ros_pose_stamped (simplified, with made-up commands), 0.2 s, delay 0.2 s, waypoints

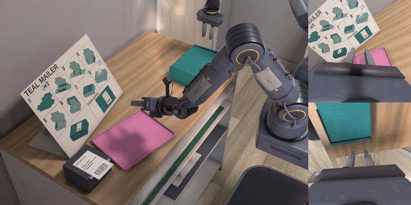R 572 -216 122, 4 1 -100, 100 -6 4, 28. L 548 390 139, 91 -7 -41, -29 -80 -52, 30. Base. Camera -83 1233 1040, 42 -63 -65, -83 -55 0
right_pose: {position: {x: 0.5722, y: -0.2155, z: 0.1215}, orientation: {x: 0.729, y: 0.685, z: 0.018, w: 0.009}}
right_gripper: {position: 0.0281}
left_pose: {position: {x: 0.5483, y: 0.3903, z: 0.1393}, orientation: {x: -0.792, y: 0.280, z: -0.524, w: 0.143}}
left_gripper: {position: 0.0303}
base: {forward: 0.0000, left: 0.0000, turn_left: 0.000}

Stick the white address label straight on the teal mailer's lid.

right_pose: {position: {x: 0.5750, y: -0.2203, z: 0.1225}, orientation: {x: 0.709, y: 0.705, z: 0.011, w: 0.012}}
left_pose: {position: {x: 0.4979, y: 0.5092, z: 0.1283}, orientation: {x: -0.709, y: 0.429, z: -0.488, w: 0.275}}
base: {forward: 0.0000, left: 0.0001, turn_left: 0.000}
